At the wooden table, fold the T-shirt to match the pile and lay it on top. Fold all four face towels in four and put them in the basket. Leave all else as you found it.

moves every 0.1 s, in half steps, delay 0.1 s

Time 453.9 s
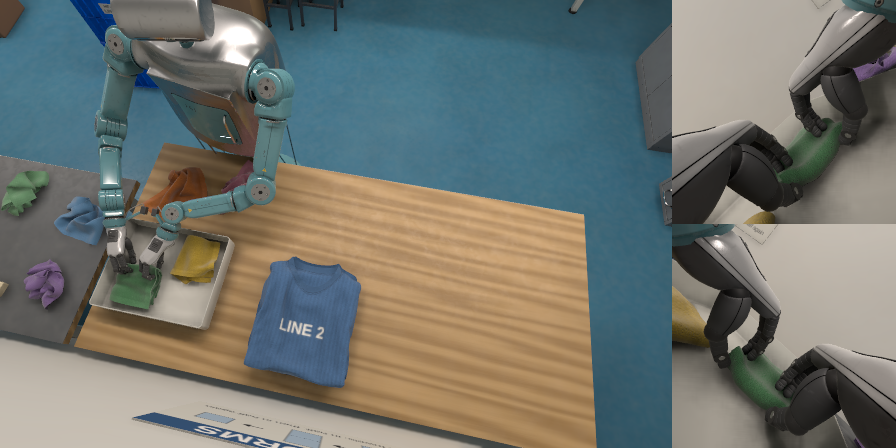C568 R329792330508588453502453412026t514526624i521567625m504568625e306757444 L349792326476589461536545582026t515474624i521432625m504432625e441754384

Rt501496500i500504500m500504500 Lt500504500i500497500m500496500
Li500497500
Rm500503500
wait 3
R500486500502500500500 L500486500
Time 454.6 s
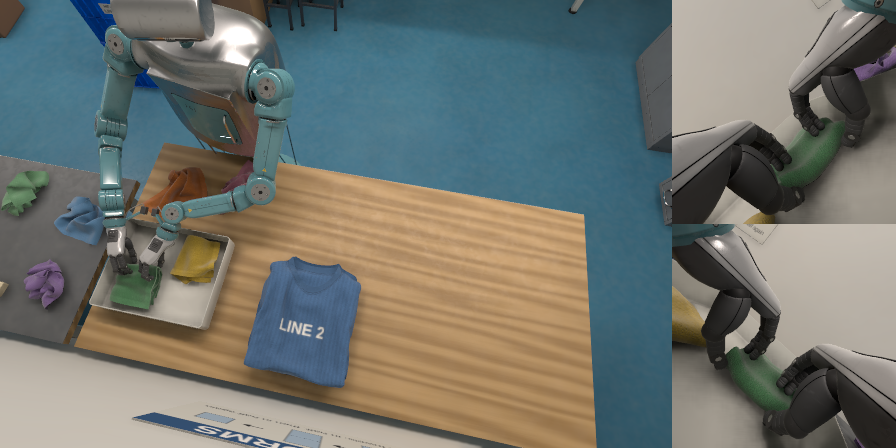C568 R329792330508588453502453412034t515522624i521571625m504571625e306757444 L349792326476589461536545582034t515478624i521429625m504428625e441754384

R500468502504500499500 L500470502502500500500
R501450506506500499500 L501452506504500499500
R502440508508500500500 L502442508506500499500e508480480
R502438512508500500500 L506438511506502499500
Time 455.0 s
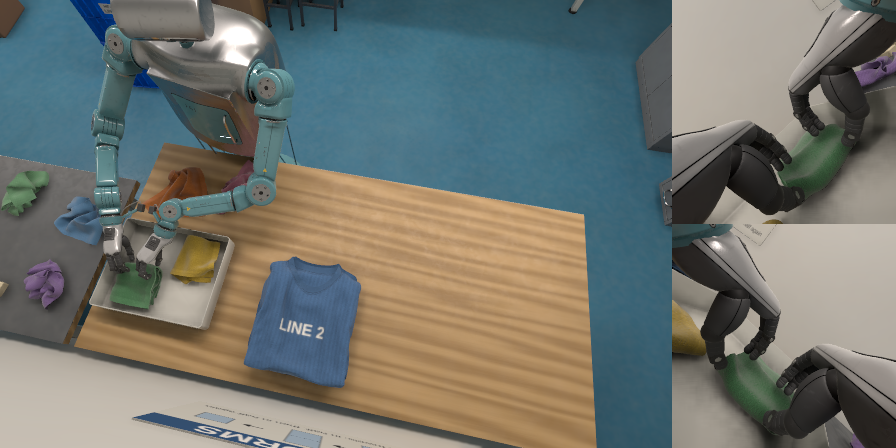C568 R329786331509589456502455411034t515522624i521571625m504571625e304755443 L349786327476589462536544582034t515478624i521429625m504428625e442753382

R503440514508502498500 L509440513507504496500
R503444518508502498500 L517446513507504496500
R502444520508502498500 L525446513508502498500
R505448526508502498500 L536448515508502498500
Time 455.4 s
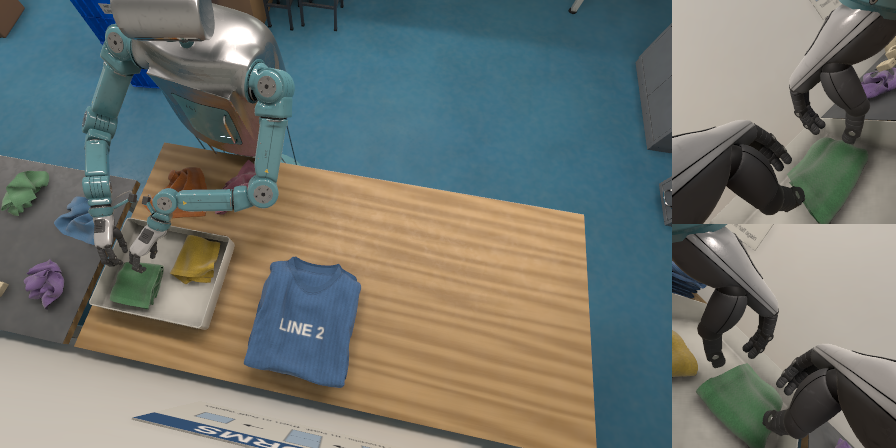C568 R329773334509591461501460408034t515522624i521571625m504571625e300751442 L351773329476591467538540583034t515478624i521429625m504428625e445749378

R506450529508502498500 L544450516508504498500e537482480
R507454533510502498500 L550454517507504496500
R507456533508502498500 L556456517507502496500
R505462534508502498500 L556462517508502498500
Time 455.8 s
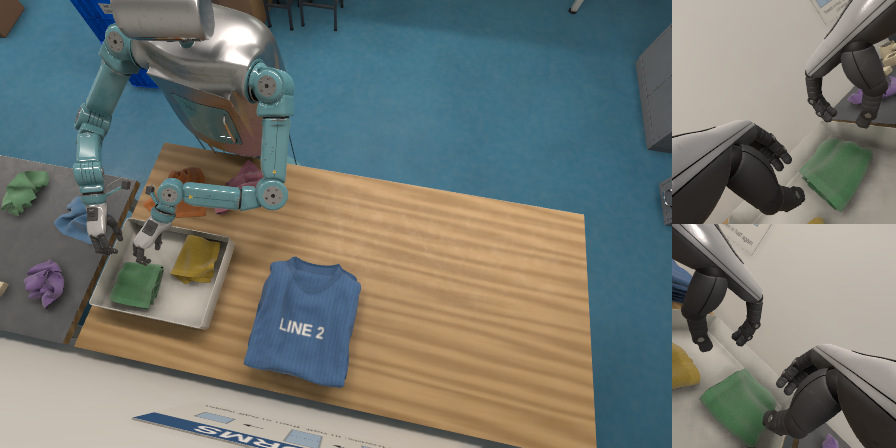C568 R331763340509594466499466406034t515522624i521571625m504571625e296748443 L360763333477593473541535584034t515478624i521429625m504428625e452746374

R504468532506502499500 L552468516508502498500
R505478526506502499500 L544478514506502499500
R503486518 L531486510504502499500
R500494510502500500500 L517494505
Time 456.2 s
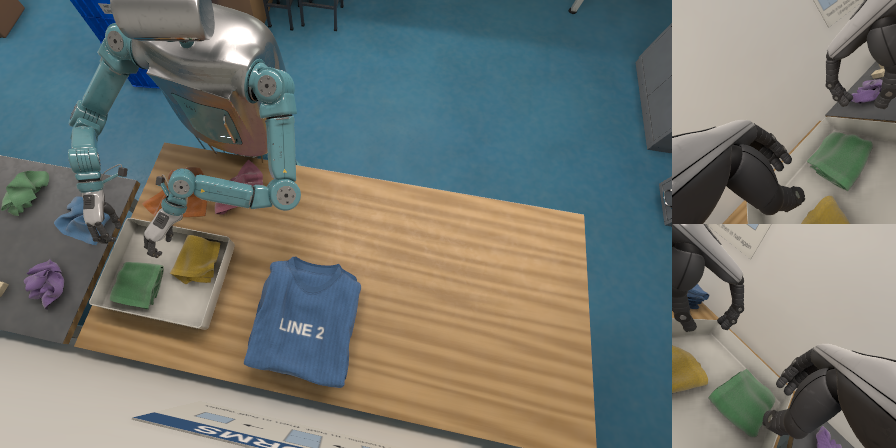C568 R332756347510595470497470405034t515522624i521571625m504571625e294746443 L371756337477595478542530585034t515478624i521429625m504428625e461744373

hold
hold
hold
hold
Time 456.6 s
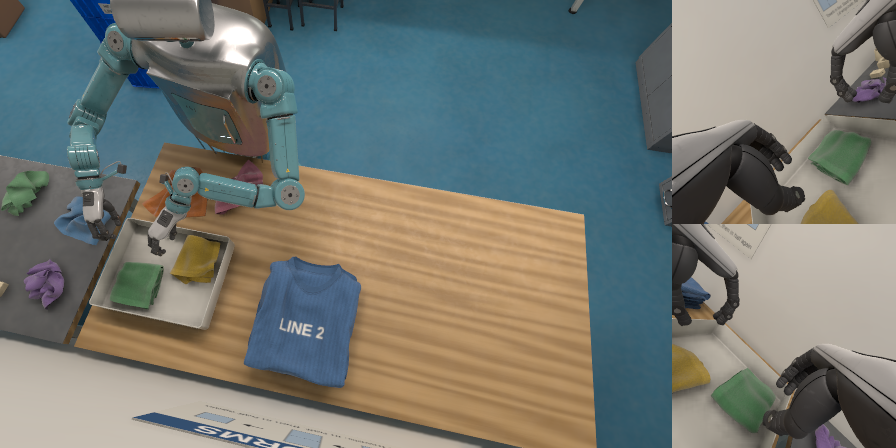C568 R332755348510595471497471404034t515522624i521571625m504571625e293745444 L373755338477595479543529585034t515478624i521429625m504428625e463744373

hold
R502498498
hold
R502500500
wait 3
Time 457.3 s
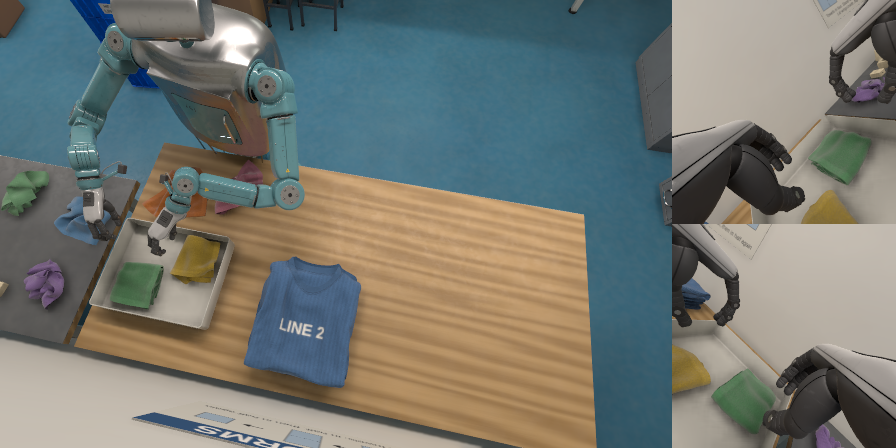C568 R332755348510595471497471404034t515522624i521571625m504571625e293745443 L373755338477595479543530585034t515478624i521429625m504428625e463744373

R515500495502496502500t500499500i500501500m500501500 L515496505500500502500i500499500
R534500487504492501500t500497500i500502500m500502500 L533488510501502504500t500501500m500499500
R555500481507486503500i500503500m500503500 L554482516502502508500e562492506
R567504477509482504500 L569476519502504510500t500502500i500498500m500498500
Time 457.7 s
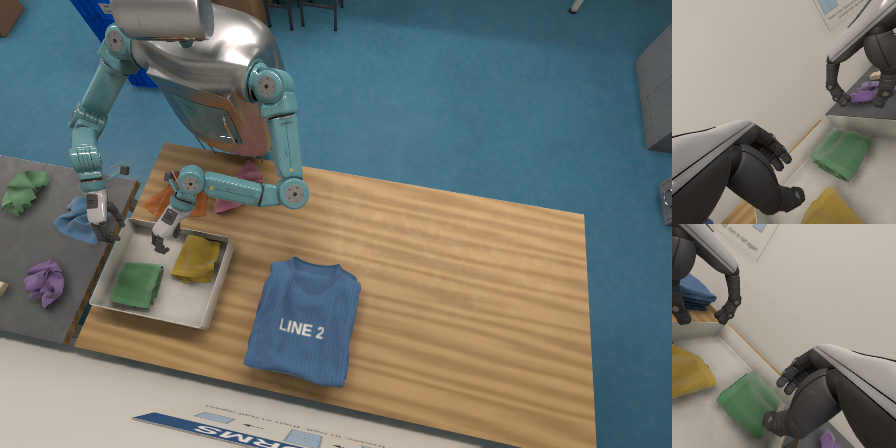C568 R337755347510596473501473404037t515521624i521573625m504573625e295745441 L378753339475595479543530585035t515478624i521428625m504428625e467744374

R572504473509482506500t500497500i500503500m500503500 L574476522502504512500
R573506475509482506500 L575476520500504512500t501502500
R571508476509480506500t500496500i500503500m500503500 L575478518502504510500i500499500
R569510476509480504500t500498500 L574480516502504510500t500502500i500499500m500499500
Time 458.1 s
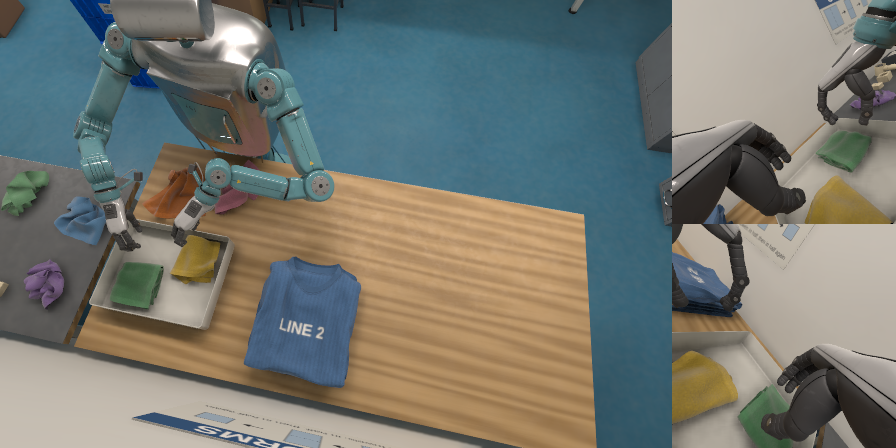C568 R352756342509598481516480403043t515518624i521576625m504576625e303743430 L393748344467592480543534584038t515480624i521426625m504426625e485742378

R567510477509480504500t500496500i500504500m500504500 L574480514502504512500i500499500
R565512479509482504500t500498500i500502500m500502500 L574480514502504512500i500499500m500498500
R565514479507482505500t500496500i500503500m500503500 L574482512503502514500t500501500i500499500
R563516479507482505500i500502500m500502500 L573484510505500515500
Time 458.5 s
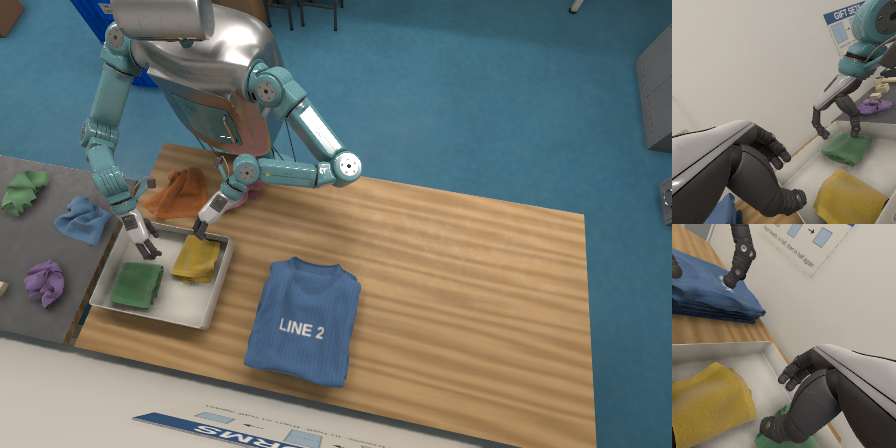C568 R366759337508599490530488405049t515515624i521579625m504579625e313739421 L409743347458589482542536583041t515481624i521425625m504425625e506733387

R557522481507484505500 L571486508510496518500
R551528482505486505500 L564486506513494522500
R550538484505486505500e525496491 L560486506513494524500e539312555
R554548483505486505500e545488481 L565488508515496526500e520342561
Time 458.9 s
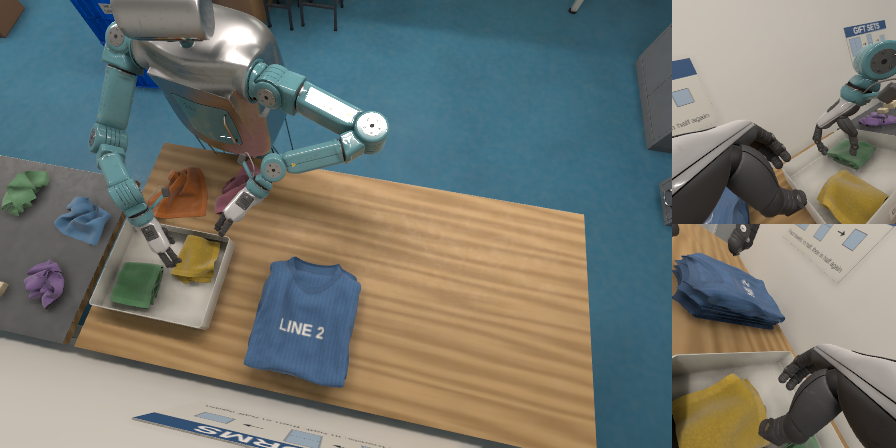C568 R378764333505600495541494409053t515512624i521581625m504581625e323736414 L423740349446583487534536587042t515482624i521425625m504424625e524707401

R552554484505486505500e547482480 L572488504517494525500
R550550486503486505500e539474482 L568492505517494523500
R535544489503490504500e529476482 L552496504512494518500
R522532489502492502500e522480487 L535498501509496513500
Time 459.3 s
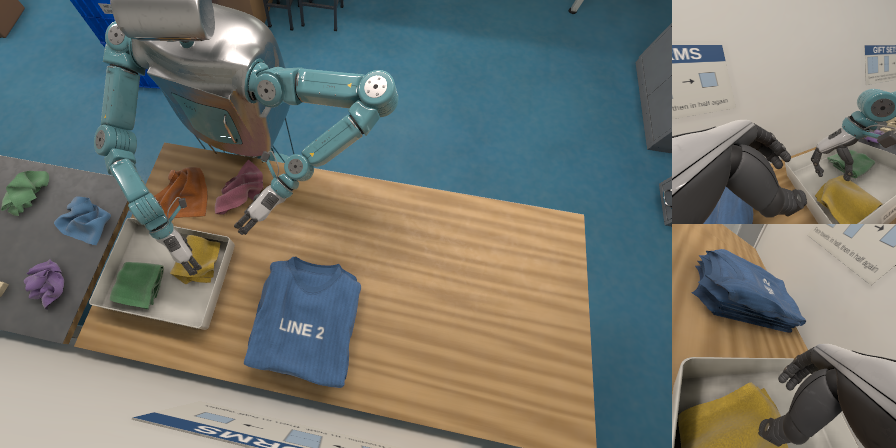C568 R389775331501600499551499414053t515512624i521581625m504581625e332732410 L436738350433574492525532592042t515482624i521425625m504424625e528685414

R513518495e513486493 L520500500506498509500
R506508499e505494497 L510500500503498504500
hold
hold
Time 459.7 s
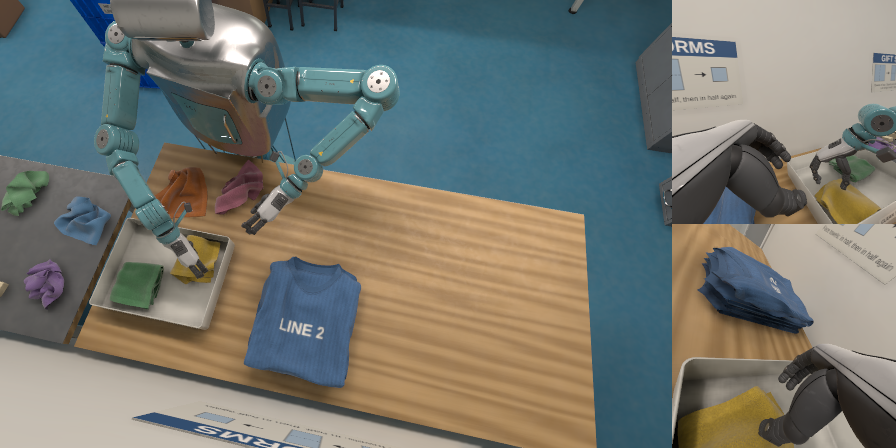C568 R391778330500600500553500415053t515512624i521581625m504581625e335729408 L440737350429571494521530593042t515482624i521425625m504424625e530687420

hold
R500504500
R500512500
R500520500e500498498
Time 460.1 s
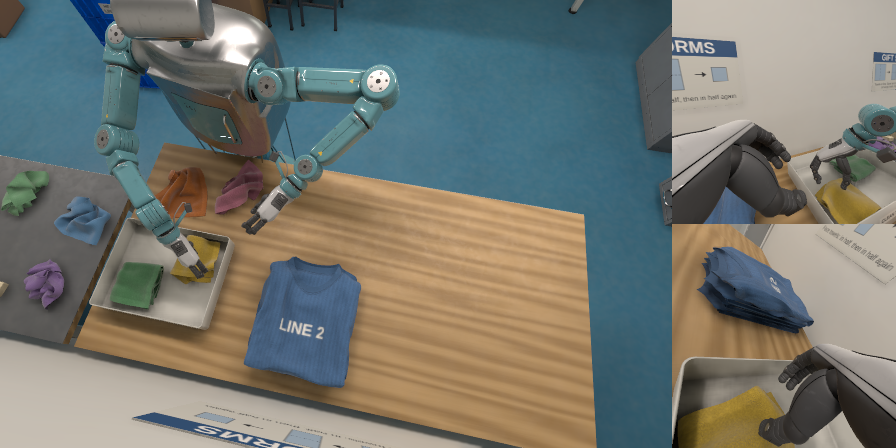C568 R391779329500600500553500415053t515512624i521581625m504581625e335729408 L440737350430571494521530593042t515482624i521425625m504424625e530686420

R500526500e500496498
R498526498e502500500
R500526500e504502499
R500524500e506502499
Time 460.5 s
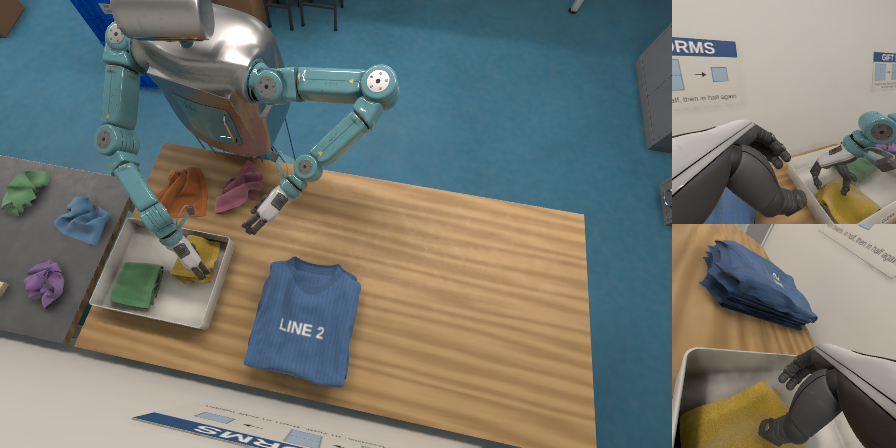C568 R391784329500600500553500415053t515512624i521581625m504581625e336729408 L440737350430571493521530593042t515482624i521425625m504424625e530686420

R500520498e506500499
R500516500e504498499
R500512500e502496498
hold
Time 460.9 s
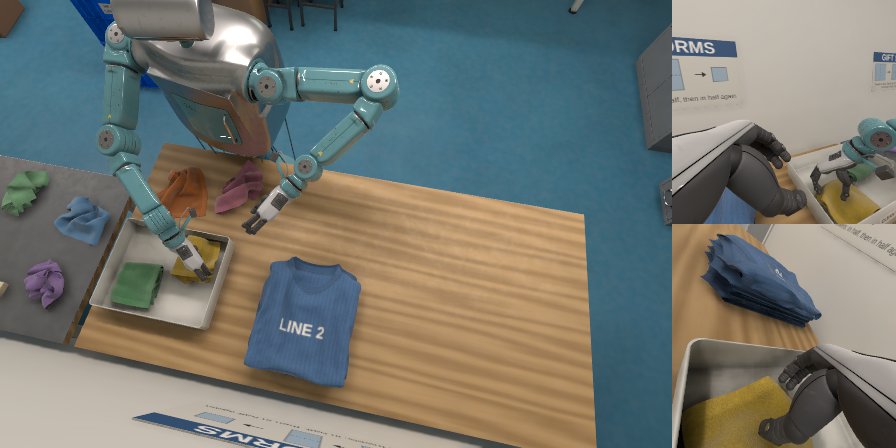C568 R391789329500600500553500415053t515512624i521581625m504581625e337729408 L440737350430571493521530593042t515482624i521425625m504424625e530686420

hold
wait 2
R500504500
R500508500500498502500
R502510500
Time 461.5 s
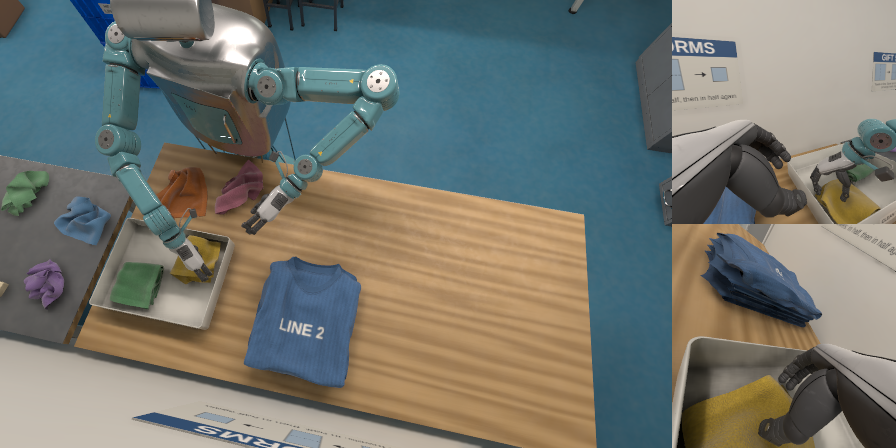C568 R391789329500600500553500415053t515512624i521581625m504581625e337729408 L440737350430571493521530593042t515482624i521425625m504424625e530686420

R502510500
hold
hold
Rt500503500i500497500m500497500
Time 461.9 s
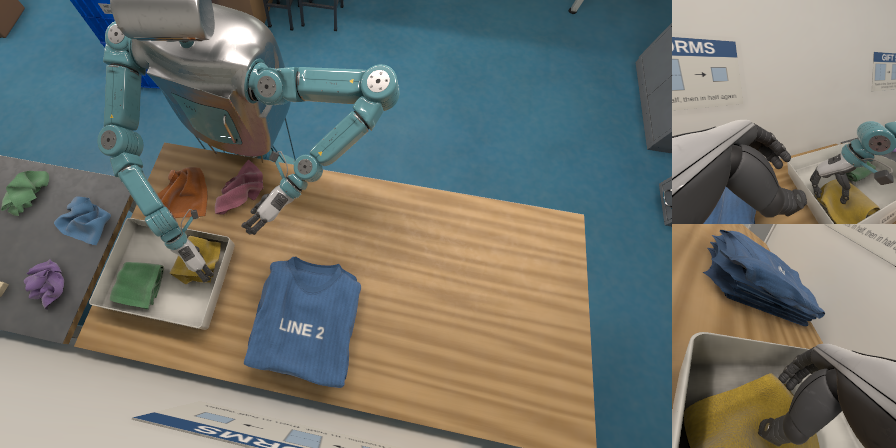C568 R391791329500600500553501416053t515513624i521581625m504581625e338730408 L440737350430571493521530593042t515482624i521425625m504424625e530686420

R500502500t500508500i500496500
Rt500502500i500498500
Rt500508499i500495499m500497499
Rt500502500i500497500m500497500
Rt500506500i500496500
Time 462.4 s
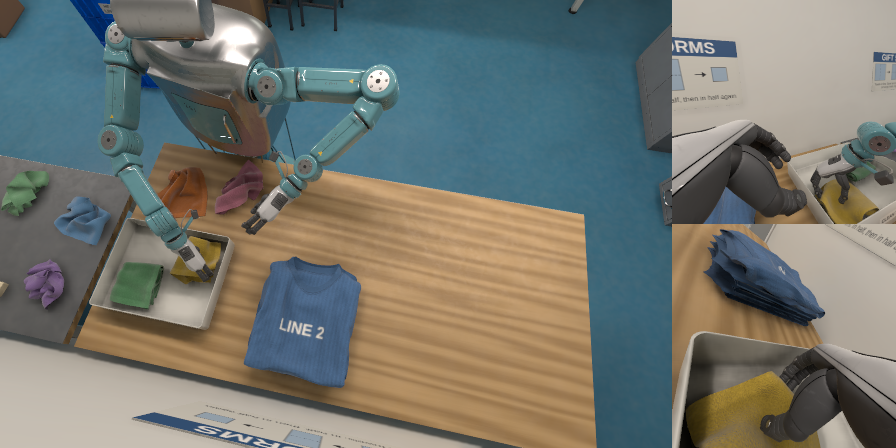C568 R391791329499600500553501416043t515518624i521576625m504577625e338730408 L440737350430571493521530593042t515482624i521425625m504424625e530686420

Rt501518496i500488498m500493498
Rt502530491i499481495m500489497
Rt503529491i499481495m501488497
Rt502516495i500489498
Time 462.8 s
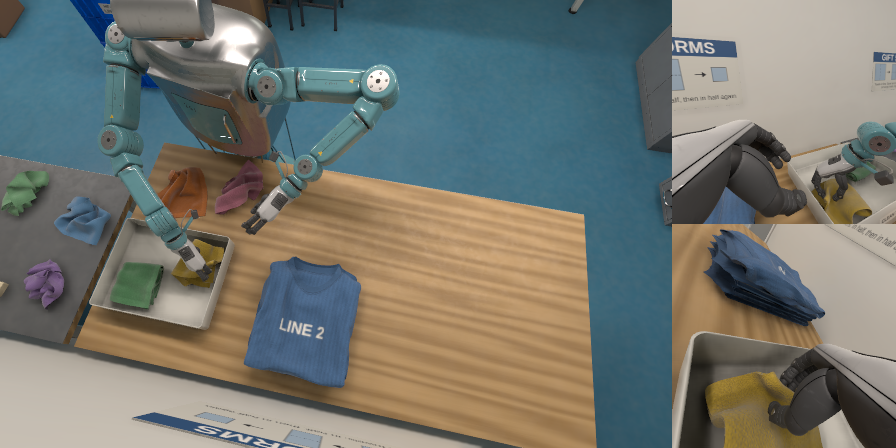C568 R391791329500600500554500416010t516539619i520561622m504568623e338730408 L440737350430571493521530593042t515482624i521425625m504424625e530686420

Rt500505499i500495500m500495500
Rt500503500
Rt500505499i500494499m500496501
Rt500507498i500493498m500496500
Rt501510497i500490497m500495499
Rt502519492i499484494m500492497
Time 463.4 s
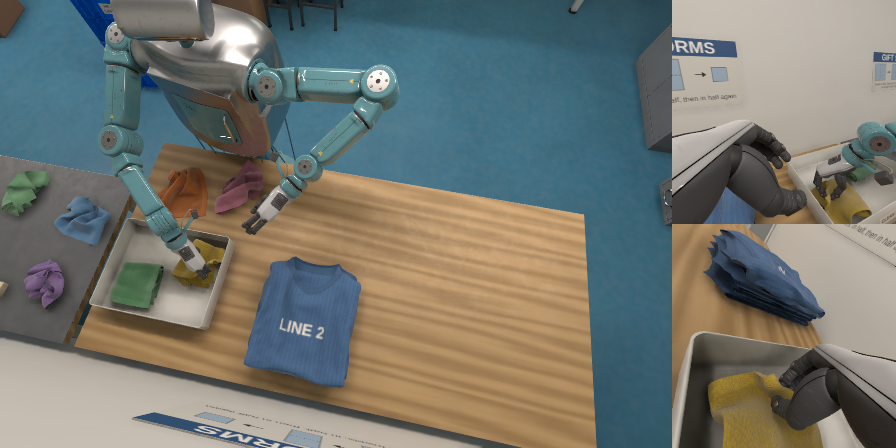C568 R391791329500600500553500416003t517542621i521559624m504561624e338730408 L440737350430571493521530593042t515482624i521425625m504424625e530686420

Rt502522489i499481493m500491497
Rt503527486i499478491m501489496
Rt504528484i500477489m501488495
Rt503529484i499477489
Rt503530483i497476489m500487495
Rt503530483i499476488
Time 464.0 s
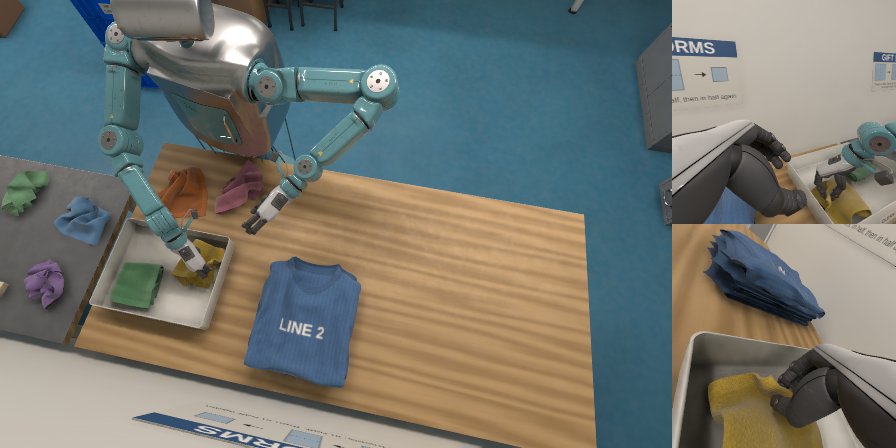C568 R391791329500600500554500416001t517542621i521558625m504559624e338730408 L440737350430571493521530593042t515482624i521425625m504424625e530686420

Ri499475488
Rt504531482i499475488m500487494
Rm501487494
Rt504532482
Ri500474487m501487494
Rm500486494
hold
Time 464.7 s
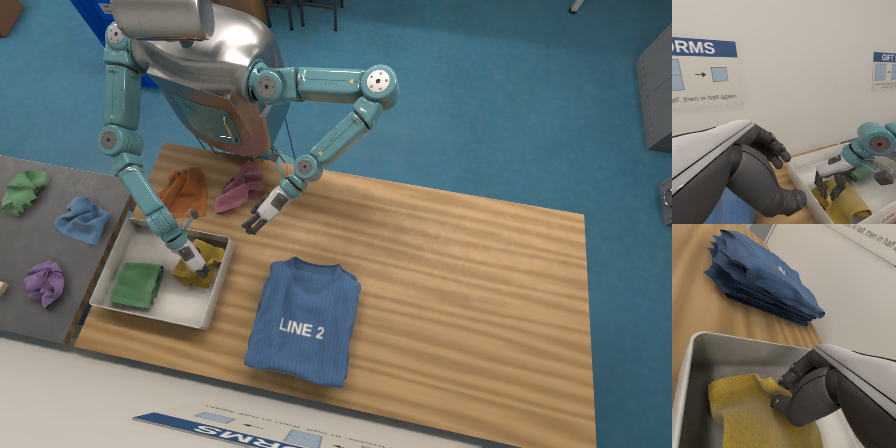C568 R391791329500600500554500416001t517542622i520558625m504558625e338730408 L440737350430571493521530593042t515482624i521425625m504424625e530686420

R500498500t504533481
R498492500i500473487
R496484503
R496474503m502486493
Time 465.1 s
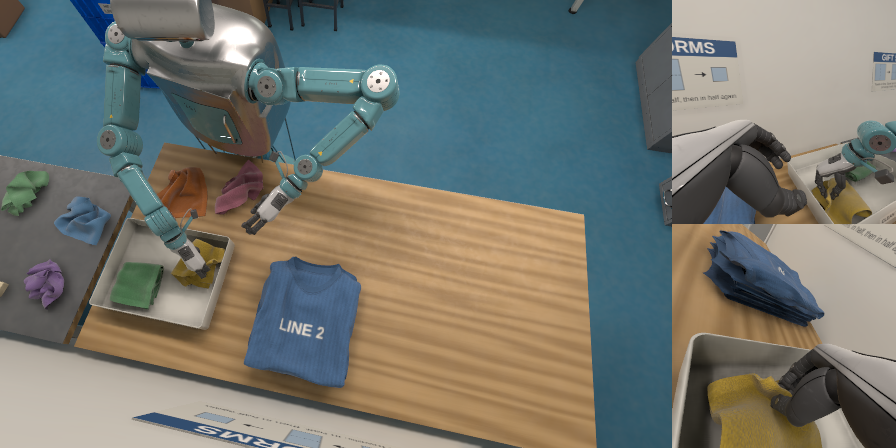C568 R391790329500600500554500416000t516542622i520558625m503558625e338729408 L440737350430571493521530593042t515482624i521425625m504424625e530686420

R496466503500502500500m502485493e477478496
R497462505i499473486e474470493
R495462505e476472494
R495462503
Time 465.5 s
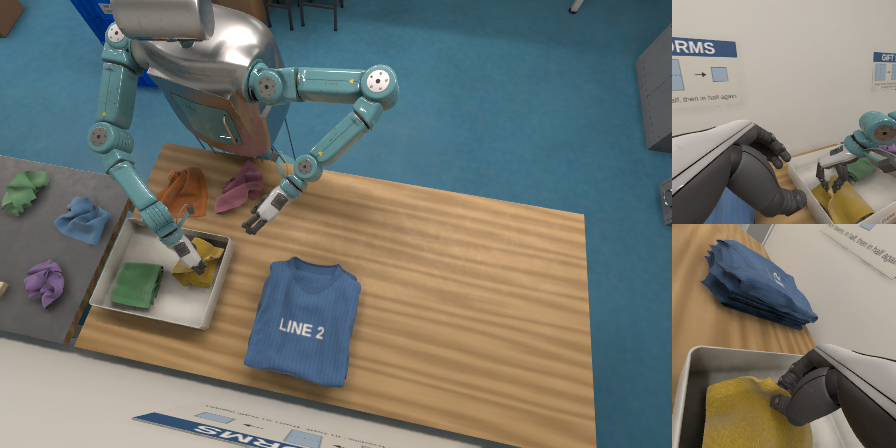C568 R390783330500600500553500415001t517542622i521557625m506558626e333725407 L440737350430571493521530593042t515482624i521425625m504424625e530686420

R495462503t503534480
R496464503
R497470505
R498478502
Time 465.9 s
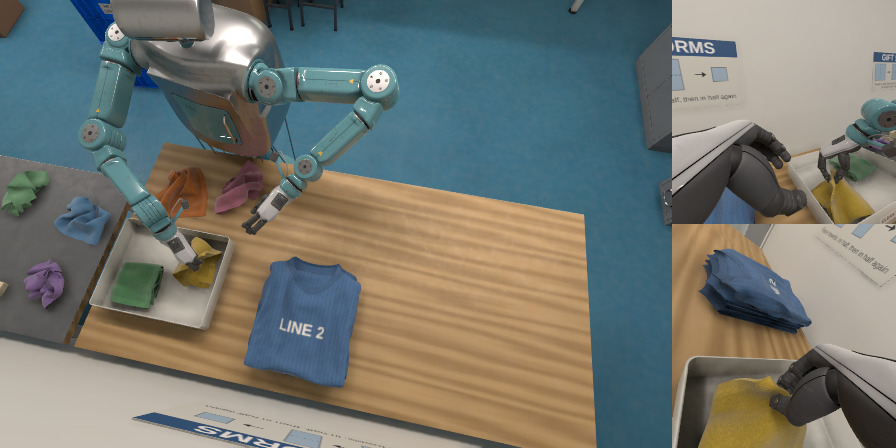C568 R389775331500600500553500415001t518542622i521557625m507558626e330721406 L440737350430571493521530593042t515482624i521425625m504424625e530686420

R498486502
R498492500
hold
hold
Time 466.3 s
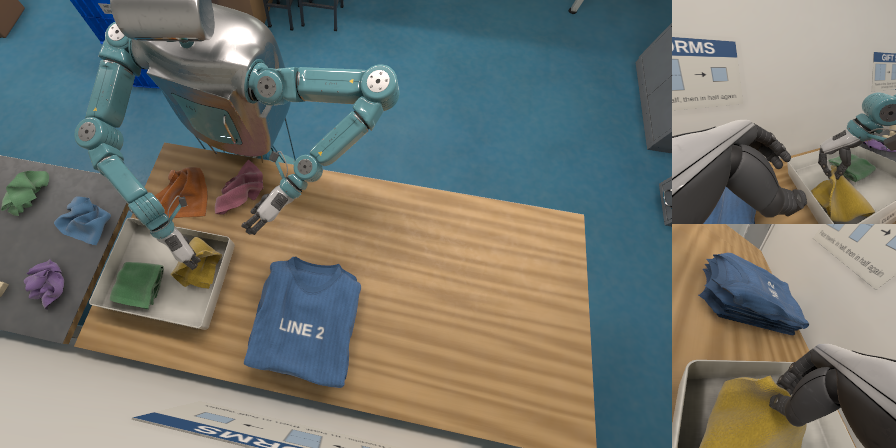C568 R389772331500600500553500415001t518542622i521557625m507558626e328720406 L440737350430571493521530593042t515482624i521425625m504424625e530686420

hold
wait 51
R500486502498502498500
R499468504495504497500
R499448504493506497500
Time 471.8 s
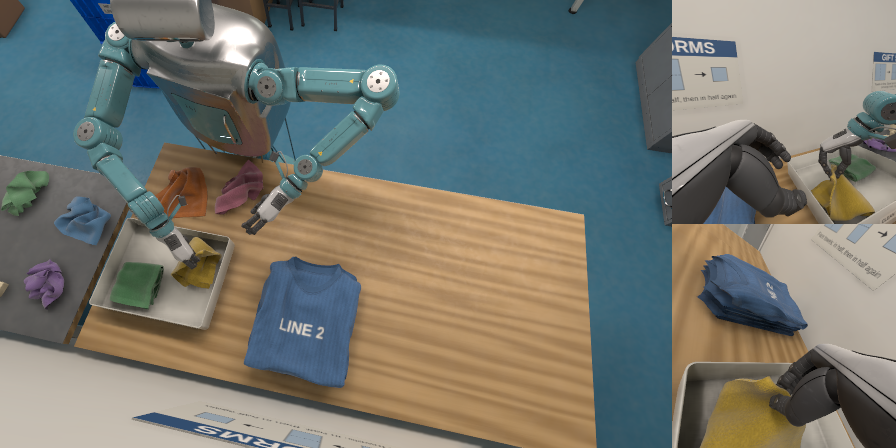C568 R389770332500600499552499415000t518542622i521557625m507558626e328720406 L440737350430571493521530593042t515482624i521425625m504424625e530686420

R499436506493508497500
R498430509493510495500e474466501
R498428509493510495500m498485492
R498428509493508495500
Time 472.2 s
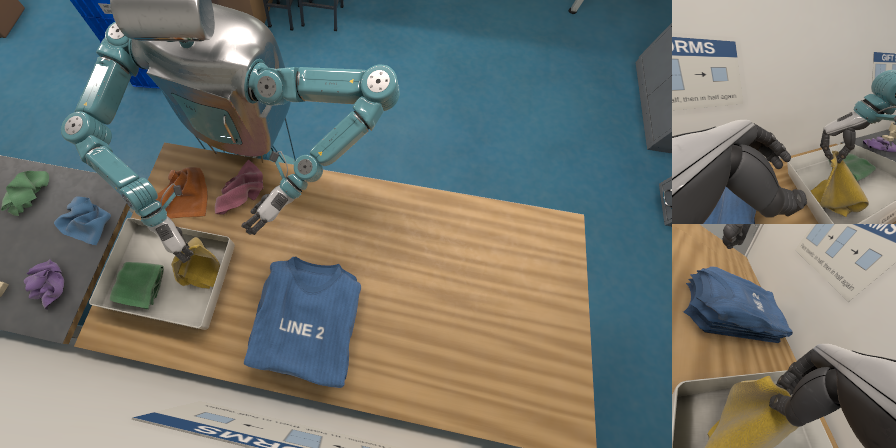C568 R388757333503600493546493412000t518542622i521557625m507558626e323715407 L440737350430571494521530593042t515482624i521425625m504424625e530686420

R498430509493508495500
R496430509493508495500
R496428509493508495500t504534480
R496428509489512496500
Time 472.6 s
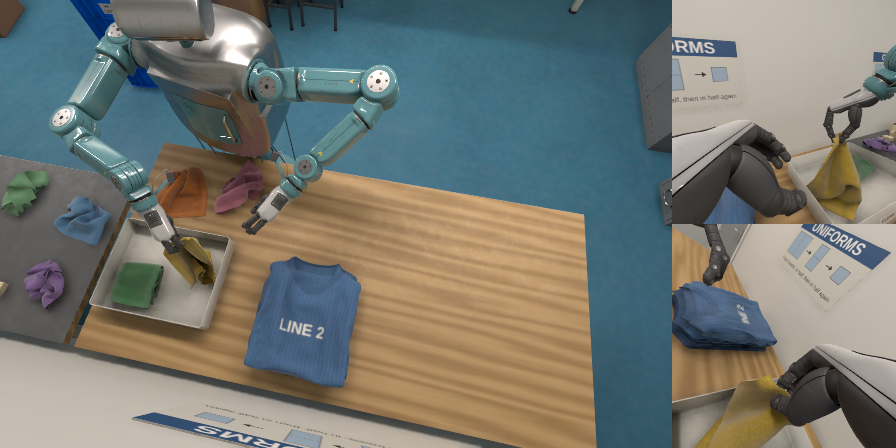C568 R388742334506599488541486410000t517542622i521557625m503557625e319708407 L440737350430571493521530593042t515482624i521425625m504424625e530686420

R498428511487514496500e486464503
R496428511485516497500
R494426509485516495500
R494428511485516495500
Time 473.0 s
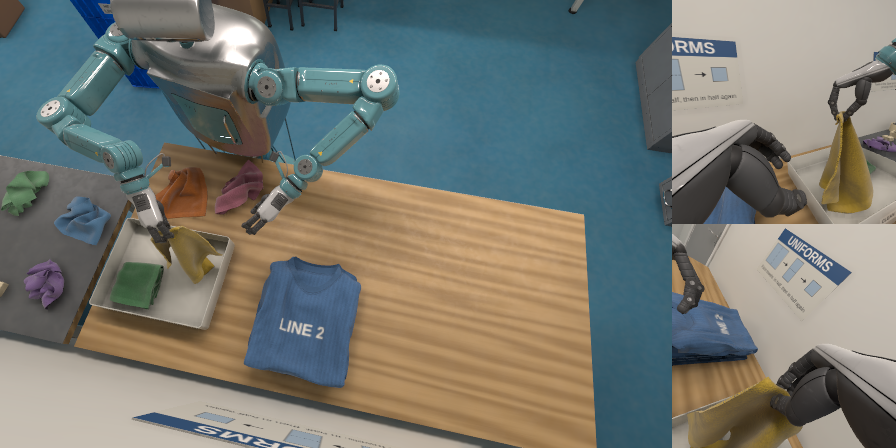C568 R387726336507597477530476408000t517542622i521557625m503557626e315702408 L440737350430571493521530593042t515482624i521425625m504424625e530686420

R494432511485516495500
R491436514485520497500
R485442515485524497500
R478448521485526499500e491466508
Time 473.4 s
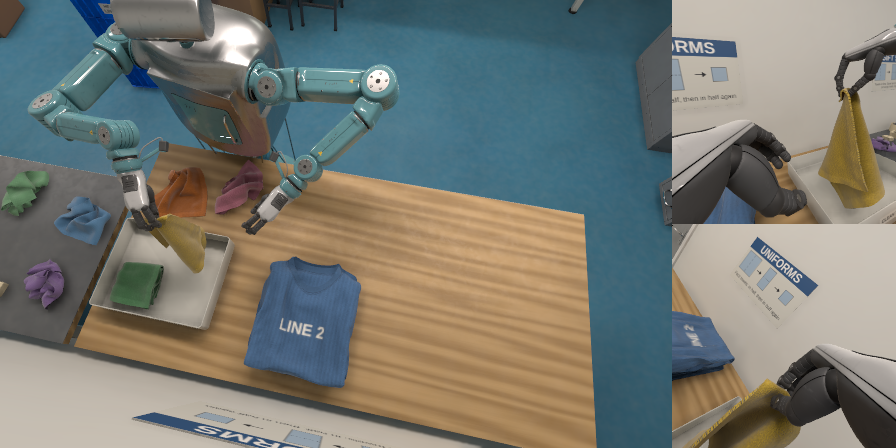C568 R385711339506594465517465408000t517542622i521557625m503557626e314696409 L440737350430571493521530593042t515482624i521425625m504424625e530686420

R468450525486528501500
R464458525486528501500
R466468525488524500500
R471476520492518500500
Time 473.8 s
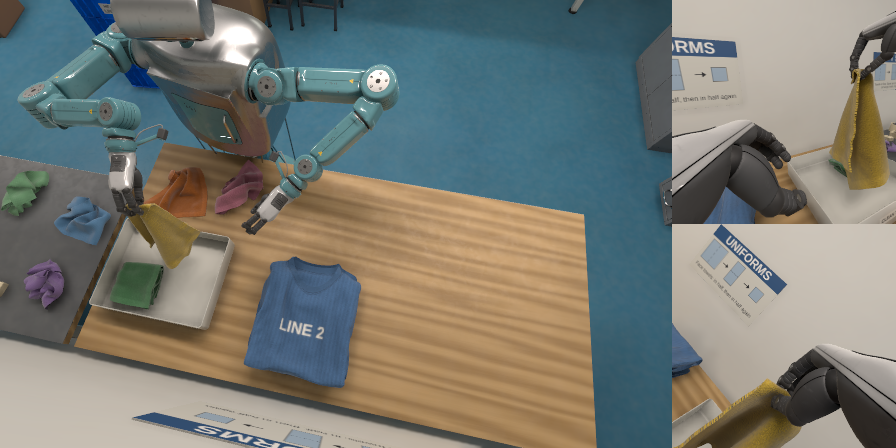C568 R378702343499589455498455411000t516543622i521557625m502557626e312690410 L440737350430571493521530593042t515482624i521425625m504424625e530686420

R480484514496512499500
R489492506498506500500
hold
hold
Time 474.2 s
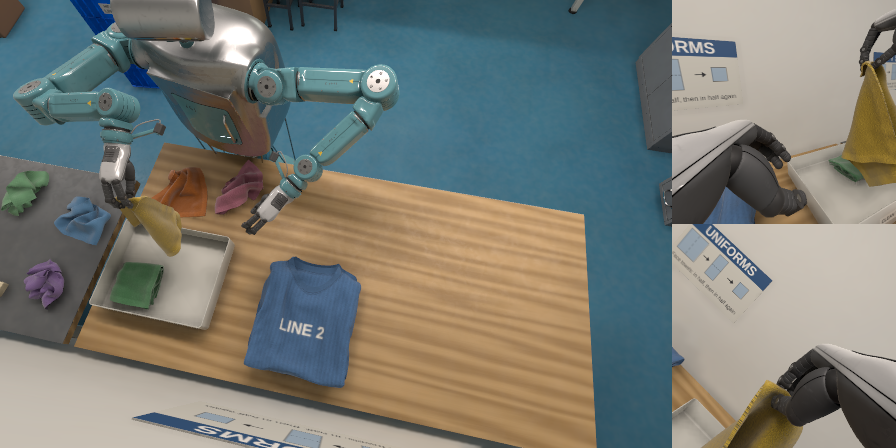C568 R374699346496588452492452413000t516543622i521557625m502557626e310688411 L440737350430571493521530593042t515482624i521425625m504424625e530686420

hold
hold
hold
R502494502e507514495 L500496502
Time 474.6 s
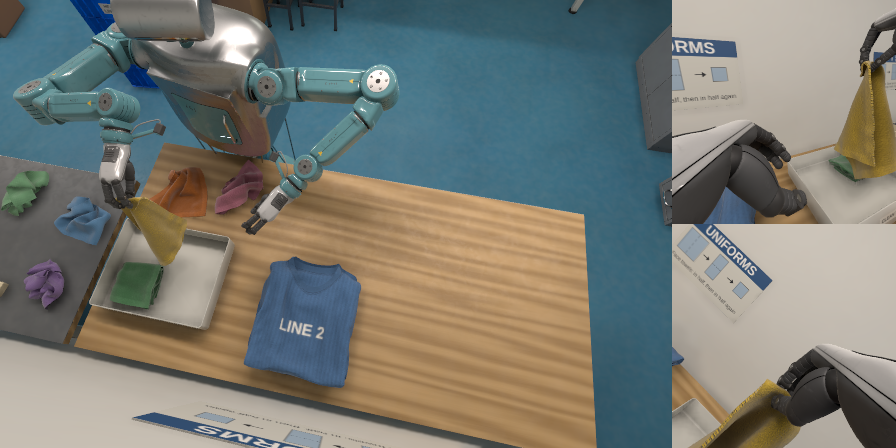C568 R374699346496588452492452413000t516543622i521557625m502557626e310688411 L440737350430571493521530593042t515482624i521425625m504424625e530686420

R503478504e516532491 L500480502e503488504
R500462502e529538490 L500462502e505476503
R500454502498502500500e536530495 L500454502e504466501
R500456500e538524499 L500456500e504464499
